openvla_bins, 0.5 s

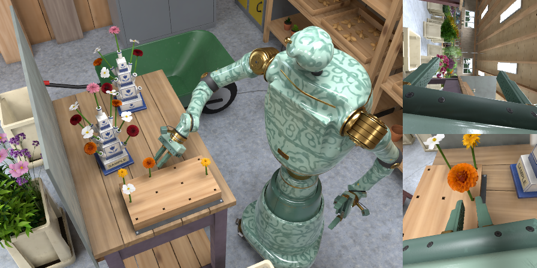R -178 114 1701, -62 76 16, -61 -61 50, 22. L 553 345 1738, -68 44 -59, 1 -80 -60, 110. Base. Camera 2330, -3 -66 -75

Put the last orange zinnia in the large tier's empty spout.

109 153 135 130 125 130 52 128 128 128 128 128 128 255 128 128 128
